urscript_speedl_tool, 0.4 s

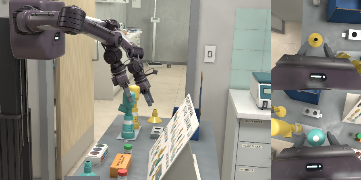R -15 415 1685, 37 93 6, 15 0 -99, 76. L 97 509 1966, 42 90 -8, -19 0 -98, 56. Base. Camera 1471, 1 22 98, 100 -3 0

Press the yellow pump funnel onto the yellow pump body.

speedl(in_tool([0.000, -0.001, -0.015, 0.00, 0.00, 0.00]), a=5) # right
rq_move(55) # right
speedl(in_tool([-0.001, 0.000, 0.013, 0.00, 0.00, 0.00]), a=5) # left
rq_move(126) # left
set_base([0.000, 0.000, 0.000])
